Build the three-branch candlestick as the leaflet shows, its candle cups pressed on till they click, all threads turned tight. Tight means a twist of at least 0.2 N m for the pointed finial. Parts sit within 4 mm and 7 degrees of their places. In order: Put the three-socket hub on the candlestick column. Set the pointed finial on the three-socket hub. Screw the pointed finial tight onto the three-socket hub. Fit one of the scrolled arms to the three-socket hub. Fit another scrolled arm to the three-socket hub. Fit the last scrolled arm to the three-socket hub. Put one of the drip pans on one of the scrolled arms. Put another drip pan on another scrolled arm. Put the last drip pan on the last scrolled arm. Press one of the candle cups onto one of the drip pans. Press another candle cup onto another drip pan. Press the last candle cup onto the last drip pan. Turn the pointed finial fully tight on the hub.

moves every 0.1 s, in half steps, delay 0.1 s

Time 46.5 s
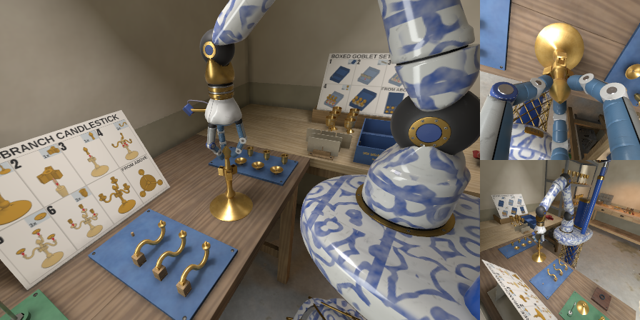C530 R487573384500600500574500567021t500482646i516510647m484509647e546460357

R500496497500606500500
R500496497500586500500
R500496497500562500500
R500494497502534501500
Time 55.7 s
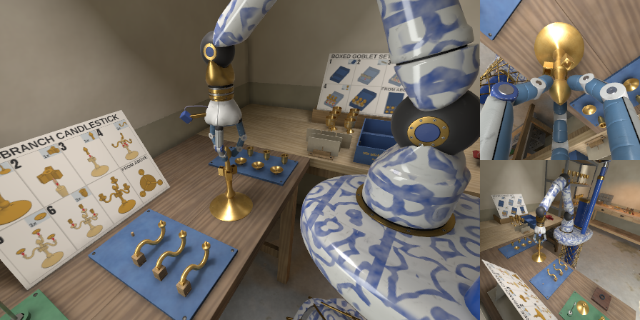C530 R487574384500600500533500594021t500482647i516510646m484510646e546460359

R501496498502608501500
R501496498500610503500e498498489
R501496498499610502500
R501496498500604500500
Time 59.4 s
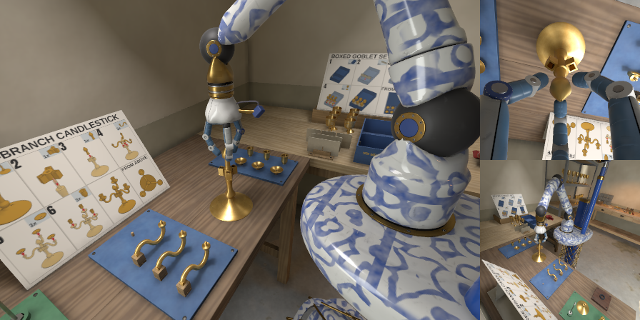C530 R487572384500600500434500425034t500475647i522513647m479513647e554464374

R500500500500392500500
R502500501501392498500
R500500500501390498500
R500500500500390497500
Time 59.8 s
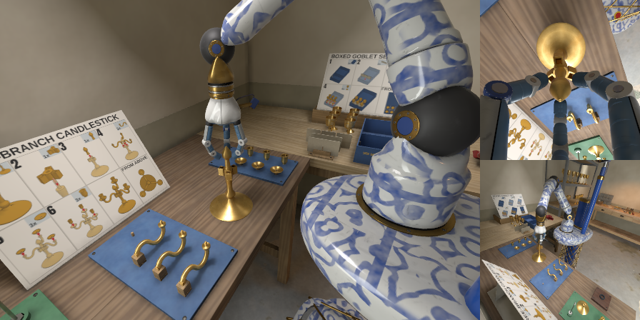C530 R487572384500600500508500400034t500475647i522513647m479513647e557468381

R500500500498394499500e515532545
R500500500500414500500
R500498500500438500500
R501500498500466500500
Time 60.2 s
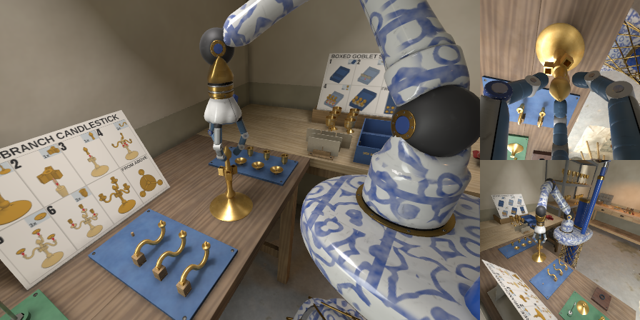C530 R487572384500600500573500432034t500475647i522513647m479513647e560473389

R500500500
hold
hold
Rt500506500i494497500m505497500
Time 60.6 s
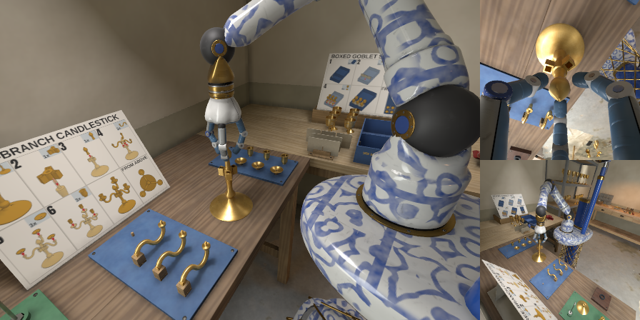C530 R487572384500600500583500444034t500475647i522513647m479513647e561475391

hold
R500500500500504500500t500506500m505497500
R500500500500508500500i494496499m505496499
R500500500500516500500t500501499i497498499m501499499
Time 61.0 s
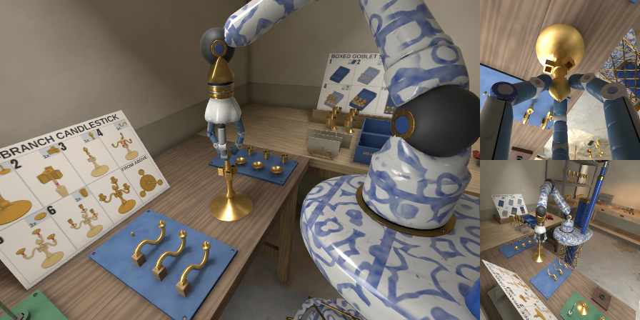C530 R487572384500600500581500442024t500480647i517510647m482511647e561475391

R500500500500524500500t500509495i489493494m511493494
R500500500500532500500t500518491i480489487m520488488
R500498500500540500500t500523488i472485481m526483482
R500500500500546500500i473486482
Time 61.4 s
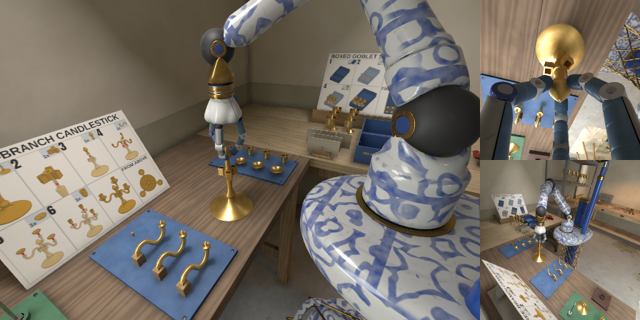C530 R487572384500600500569500427021t500482646i516508646m485511646e560473389

R500500500500552500500i473487482m524482483
R501502498500560500500
R501504498500566500500i472488482m523481483
R500504500502572501500
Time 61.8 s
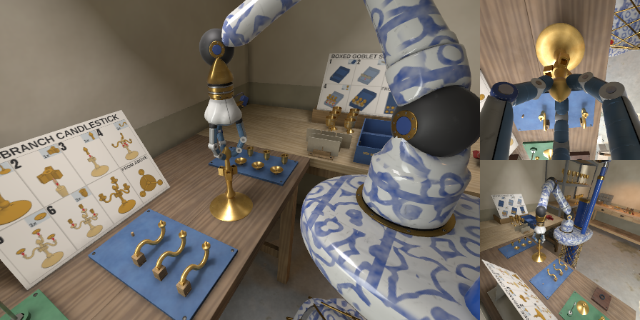C530 R487573384500600500534500406020t500482646i516508646m486511646e558470385

R500506500502580501500
R500506500499588502500
R500508500499592502500e488490479
R500508500500594500500
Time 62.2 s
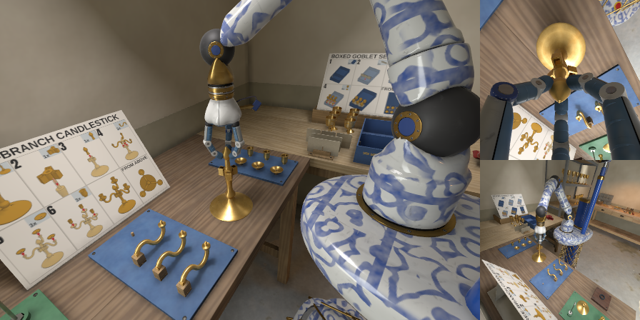C530 R487573384500600500475500403020t500482646i516508646m485511646e556466378

R500508500500596500500
R500506500499596502500i473488483m523481483
R500506500499596502500
R500506500499596502500
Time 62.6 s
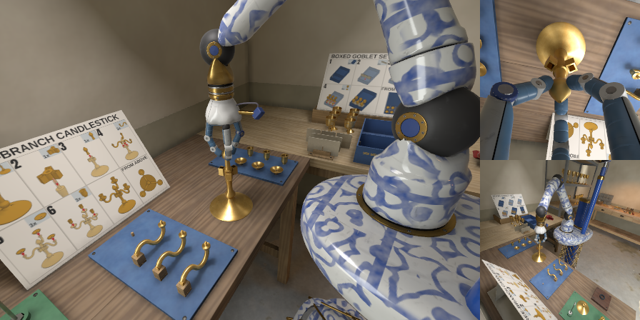C530 R487573384500600500419500442020t500482646i516508646m485511646e553464373

R500506500500596500500
R500506500500596500500
R500506500500592500500
R500506500500582503500
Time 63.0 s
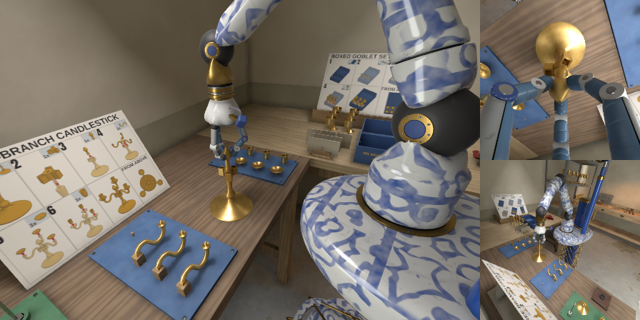C530 R487573384500600500400500508020t500482646i515508646m485510646e551462368

R500506500500570503500i473488483m523480483
R500506500500564500500i471490483m521478483
R500500500500490500500
Ri469495483m518475484
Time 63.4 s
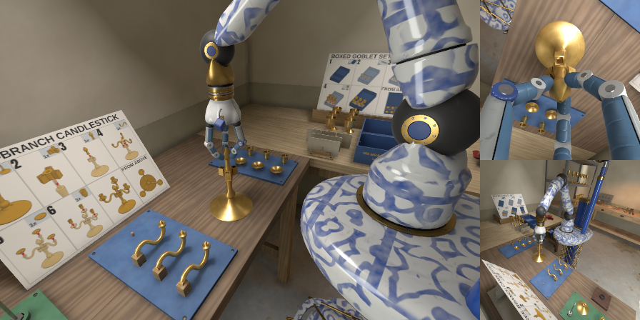C530 R487573384500600500414500551020t500482646i518504646m488513646e549461364

R500500500
hold
Rm520475482
hold
R500500500
R501500498500502500500i471494483m520475482
R501500498500506500500
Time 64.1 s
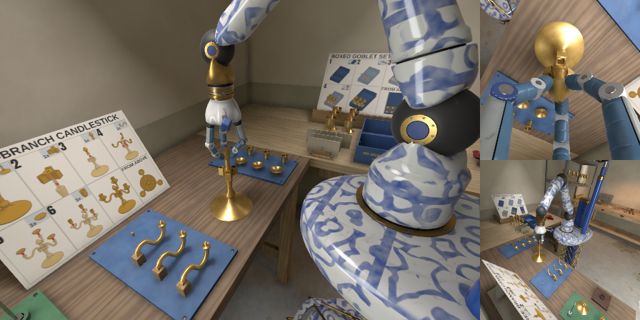C530 R487573383499600500407499536020t500482646i515507646m485511646e550461365

R500500500500512500500
R500500500500518500500i471495484m520473482
R500500500500524500500
R500500500500528500500
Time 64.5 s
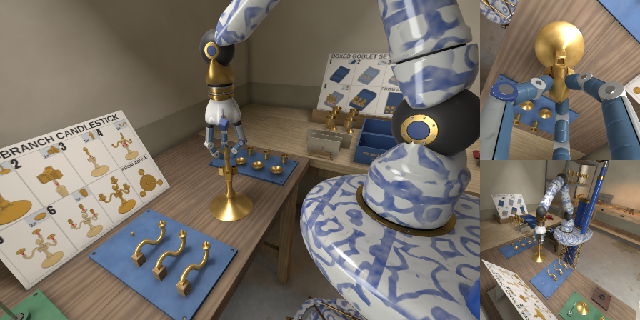C530 R487573383500600501410499545020t500482646i516506646m485512646e549461364

R501500498499528502500t501522488i470497483m519472481
R501500498499524502500
R500500500500520500500t501522488i469499484m518471481
R500500500
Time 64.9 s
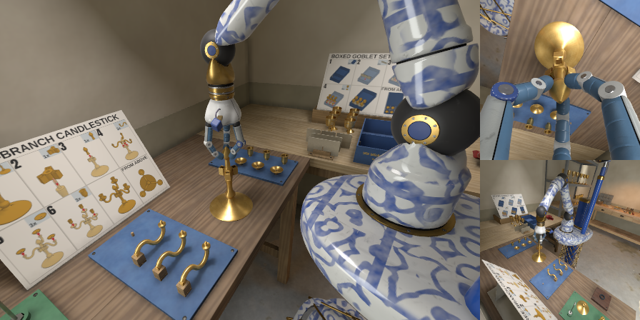C530 R487573383499600501419499559020t500482646i516505646m486513646e549461363

R500500500500506500500t501522488i469501484m517469481
hold
Rt501522489i470502485
Rt501517492i477499489m516476486
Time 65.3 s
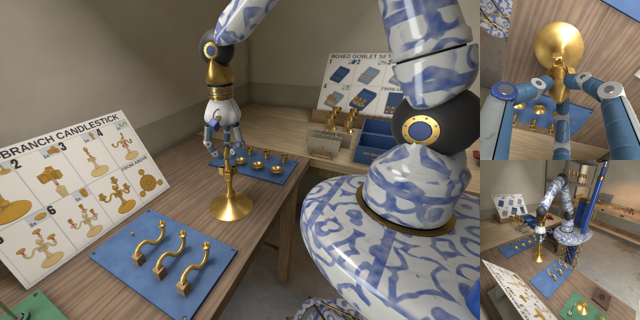C530 R487573383500600501421499561019t500482646i515505646m485513646e549461363

Rt500506498i492499498m506492497
R502498501t500499500i501500500m500500501
R502494501t500499500i501501500m499500500
R502490501t500498499i501502499m498500499
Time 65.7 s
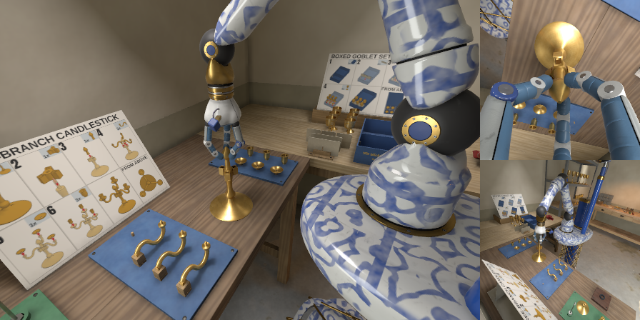C530 R487573383500600501421499562023t500481647i518505647m485515647e549461363

R500480500t500498499i500502499m498500499
R500468497498498499500t500495499i504504499m495502499
R495456487496480495500t500493500i506506500m493501500
R488454472495460489500i506506501
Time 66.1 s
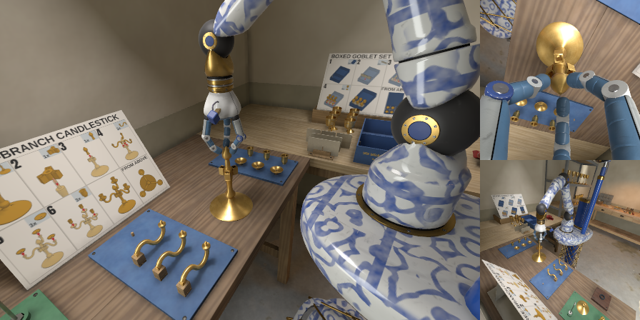C530 R487568383500600500420500560029t500477646i520508646m482515646e550460361

R477482450495442482500i503505501m496499501
R467516428495432479500m498499500
R461542417496426478500
R460552411496426478500
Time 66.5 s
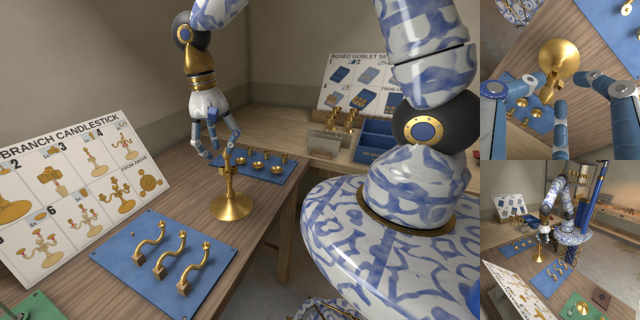C530 R482566371513599499403513521039t500472646i524513646m476515647e546462362

R459556408500428478500e411552509
R459556408504428481500
R461556409507428480500
R465556407510428482500
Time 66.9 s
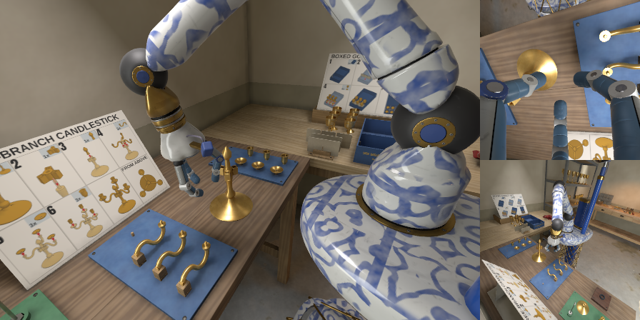C530 R474578352526596511409528469039t500472646i524514646m476514646e527472363

R472560407511432484500
R481562409510436485500
R489562417510444490500
R500556430508456491500
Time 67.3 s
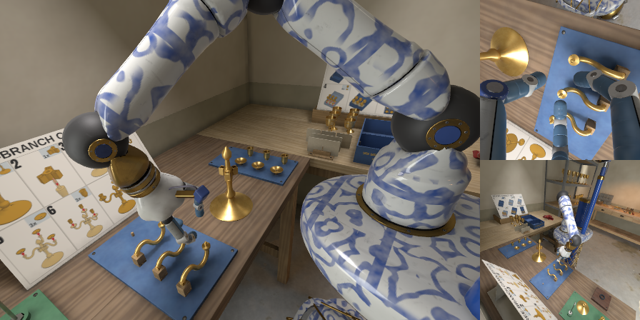C530 R469590334528591531439542433039t500472646i524514646m476514646e509485352

R505542447506468495500
R504528466504480498500
R503512485
R503504495
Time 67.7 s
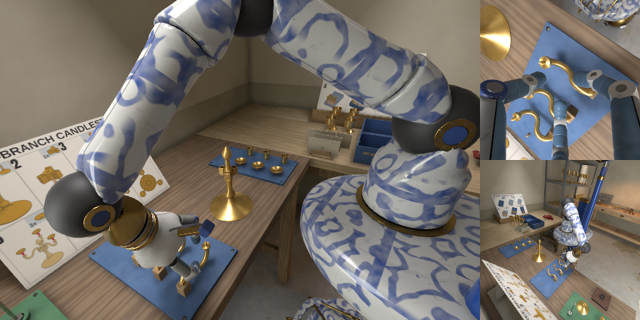C530 R470599324524588541455547424039t500472646i524514646m476514646e503492342

hold
hold
hold
hold
R503512502t500504500i496498500m503497500
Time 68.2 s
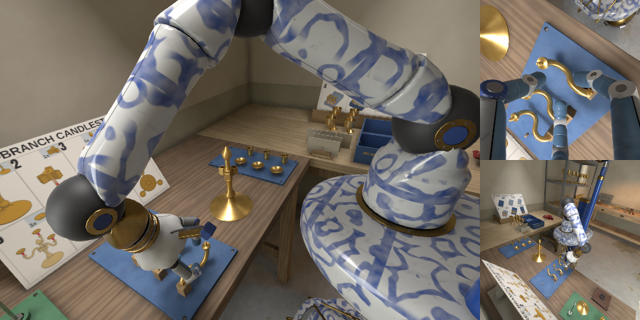C530 R470599324523588541455547424039t500472646i524514646m476514646e503492341

R505526503
R505536503t500504500i496498500m504497500
R503540502t500504500i496498500m504498500
R503536500t500504500i496498500m504498500e486526502
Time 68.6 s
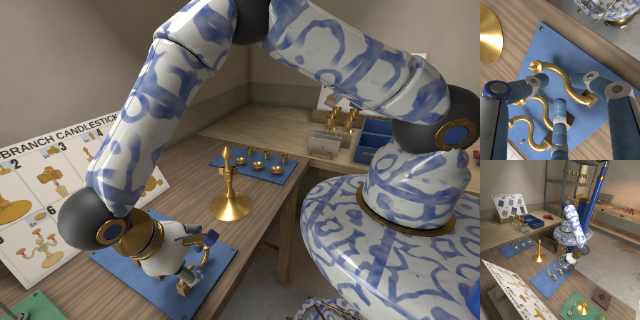C530 R471605325524588541455547424031t500476646i520512647m479512646e501495341

R502526501t500504500i496498500m504498500
R502514501t500504500i496497500m504498500
Rt500504500i496497500m504498500
Rt500504500i496497500m504498500
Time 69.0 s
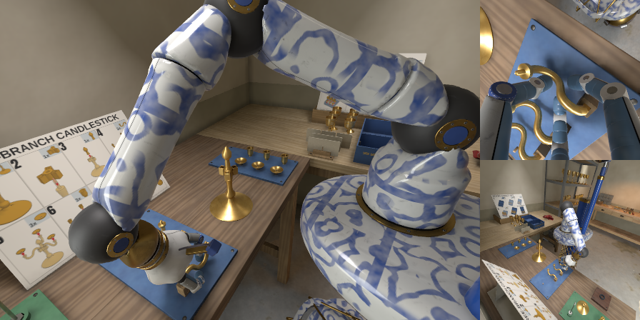C530 R471609325524588541455547424021t500482646i516509647m484509646e499499342

Rt500504500i495498500m504498500
R500500500t500504500i495498500m504498500
Rt500504500i495498500m504497500
Rt500504501i495497500m504497500
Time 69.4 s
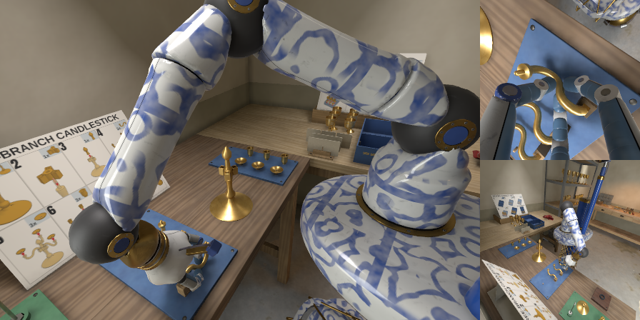C530 R471609325524588541455547424011t500486646i511507647m488507647e499499342

Rt500504501i499499500m500499500
Rt500504498i493496496m507496496
Rt500513491i481489486m519490487
Rt500521485i471483476m528484477
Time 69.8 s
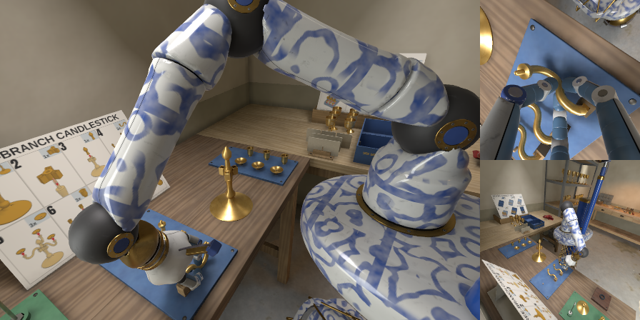C530 R471609325524588541455547424007t500489647i509506647m489506647e499499342

Rt500523484i470483474m530483475
R500498500i471483475m529484476
R500494500t500521486m529484477
R498488499
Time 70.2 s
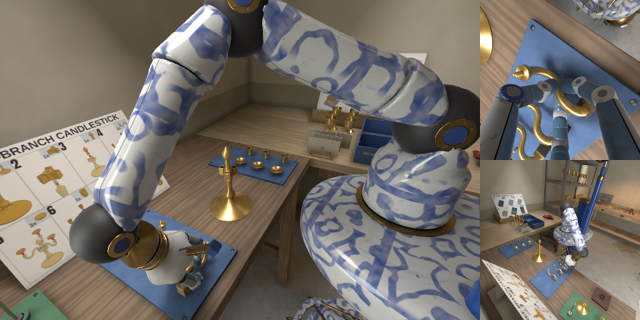C530 R471609325524588541455547424004t500490645i508505646m490506646e499499342

R500480500
R500474500
R501466498
R503458502
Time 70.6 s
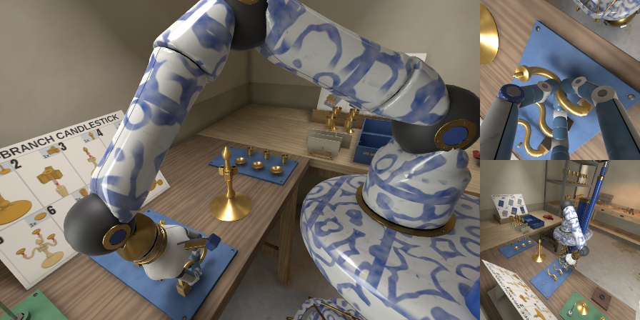C530 R471605325523588540455547424004t500490645i508505646m490506646e500496342

R515454517500506500500
R529454535500512500500
R546456556501516498500
R560458571501518498500
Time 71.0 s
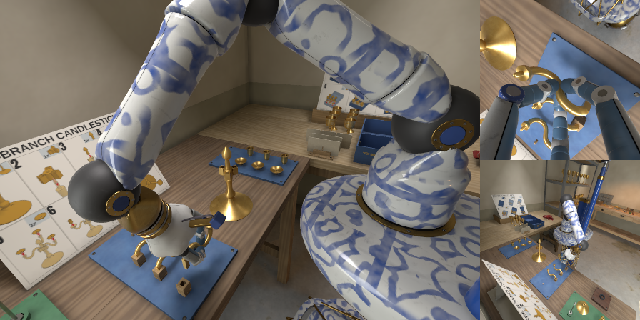C530 R475596329525589539451546426004t500490645i508505646m491506646e505489345

R566462580501518498500
R568464581501520498500e560450547
R568466581501520498500
R569466582501520498500
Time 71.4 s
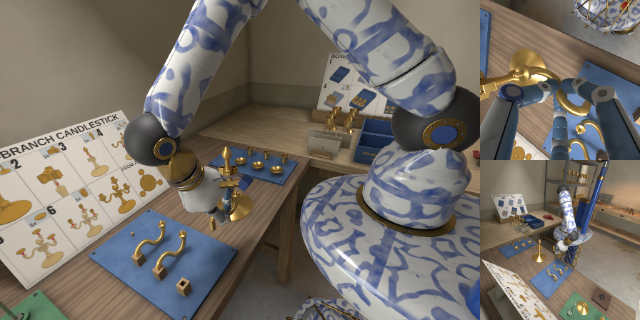C530 R489588346530588536441547434004t500490645i508505646m491506646e517477354

R569464582502520497500
R569464582501520496500
R565466585500520497500
R561468587501520498500
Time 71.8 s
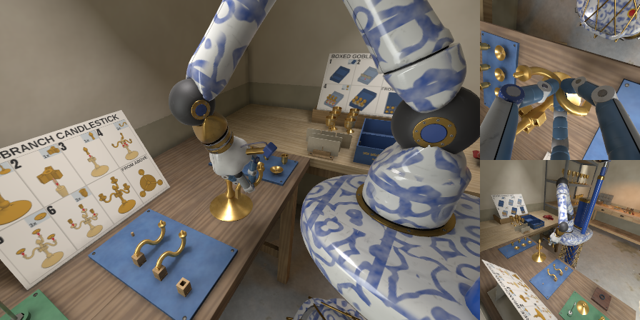C530 R503581363536588531433547443004t500490645i508505646m491506646e532467359

R541470592502522497500i471484476m528483477
R513478597502522497500
R477490586501518498500
R455500568503514500500
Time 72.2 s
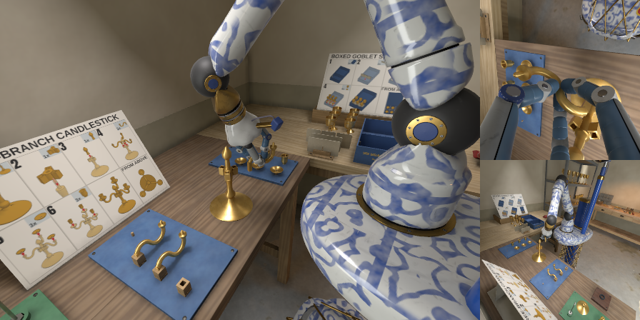C530 R508576384541588525425548455004t500490645i508505646m490506646e541465365

R452504545503510500500
R464506524
R480502511
R493500503
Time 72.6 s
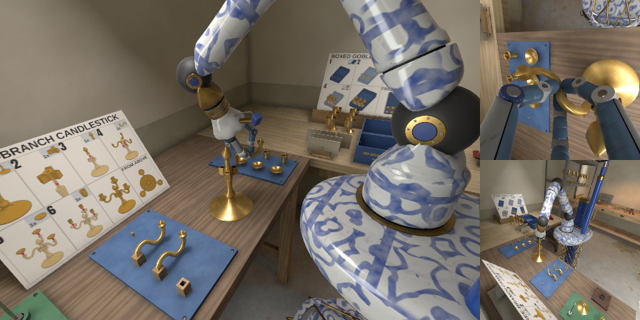C530 R501577391543587523423549459004t500490645i508505646m490506646e536469369

hold
hold
hold
R498502499500502500500
R495506497501504498500e493510510
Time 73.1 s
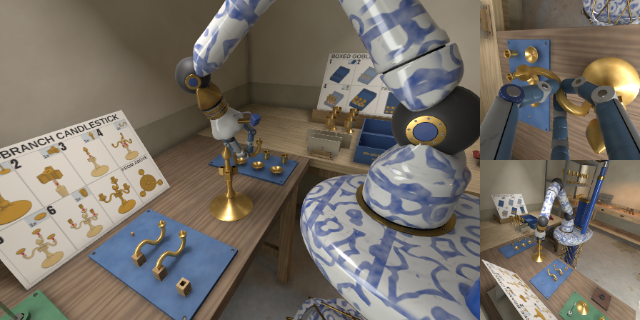C530 R500577391542587524423549459004t500490645i508505646m490506646e536469369

R493508495501504498500
R494510498
R498510499500502500500
R500510500
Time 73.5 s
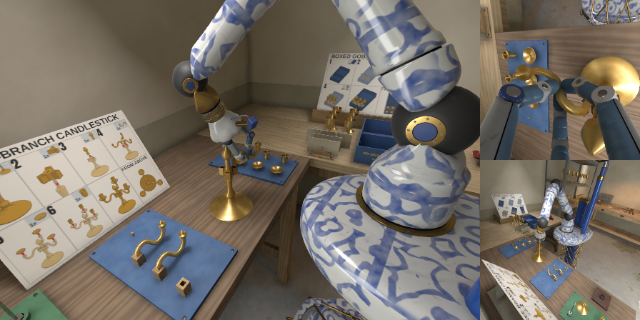C530 R499579390544587523422549461004t500490645i508505646m490506646e534471371

R500510500
R500510500
R500512500
R500512500
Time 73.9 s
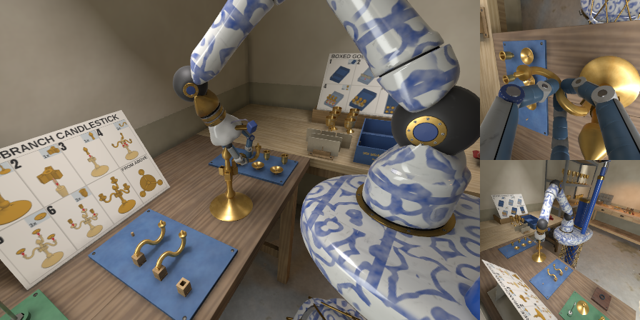C530 R499581390544587523422549461004t500490645i508505646m490506646e533473372

R500510500
R500510500
R500510500
R500508500
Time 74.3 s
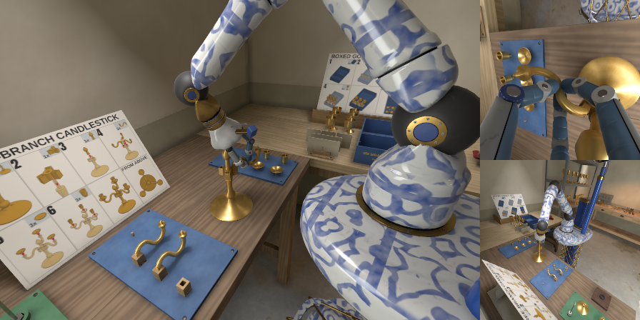C530 R499584390544587523422549461004t500490645i508505646m490506646e532474373

hold
hold
R500498500
hold
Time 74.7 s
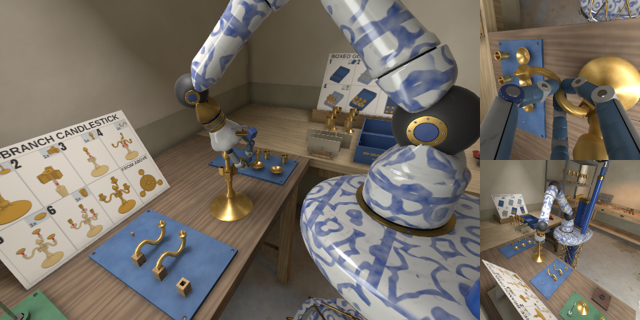C530 R499585390544587523422549461004t500490645i508505646m490505646e531474373

hold
R500500500
hold
hold
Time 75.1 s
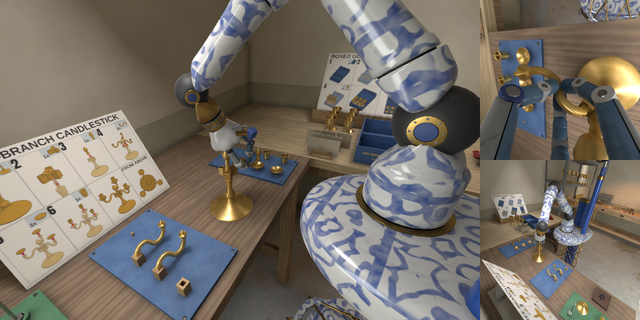C530 R499585390544587523422549461004t500490645i508505646m490505646e532474373

Rt500511494i484492490m516491490
R500498500t500501500i499500500m501500500
R498496499t500499500i501500500m499500500
R497492498t500499500i501501500m499501500
R497484498t500498499i501501499m499501499
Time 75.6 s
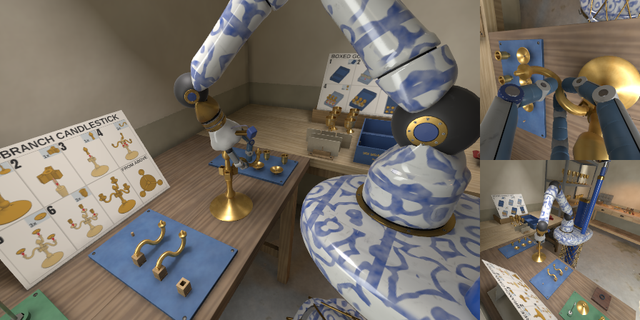C530 R499584390544587523422549461009t500488646i510506647m488507647e532474373

R497476498t500498499i502501499m498501499
R497464498t500491500i510505499m492504499
R498452499t500486501i516509499m487507500
R500438497500496500500i514508500
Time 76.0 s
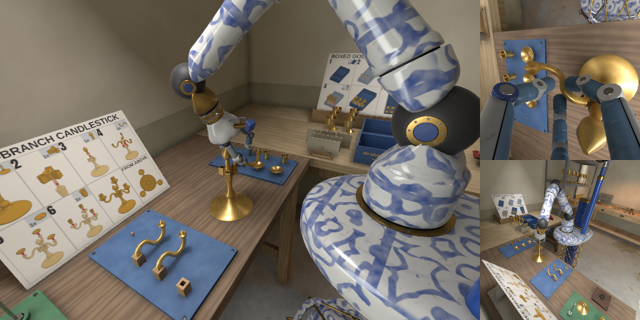C530 R498578389544587523422549461019t500482645i515509646m484509646e533472371

R500426497500494500500i507504501m494504501
R492414487500490500500
R482418473498486499500
R464456450498480499500
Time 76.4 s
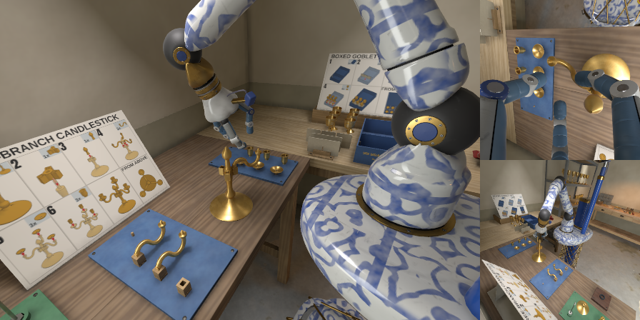C530 R497562388541587525424549457040t500473646i525514647m475514646e540466365

R449504433500478500500
R442538426500480500500
R444554427500482500500
R446558431499482502500
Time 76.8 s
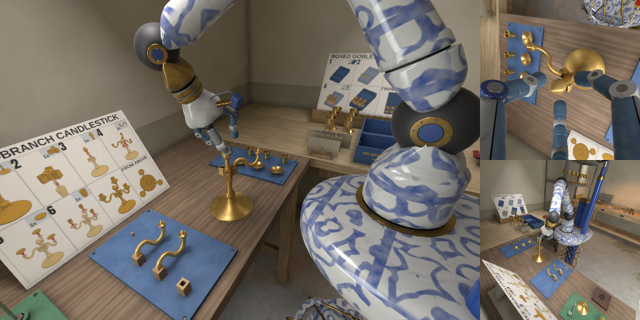C530 R487563374538587531432549446040t500473646i525514647m476514647e535466361

R447560429499482502500e439542497
R449558430499482502500
R449560430499482502500
R447558429499480502500
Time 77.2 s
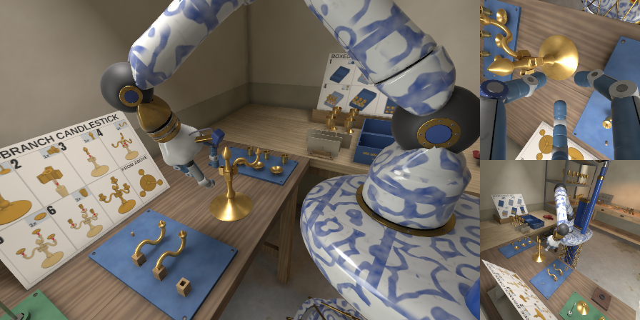C530 R476576359533587535439549437040t500473646i525514647m476514647e521476360

R447558429499480502500
R448558432498482503500
R449558433498482503500
R453552438499484502500
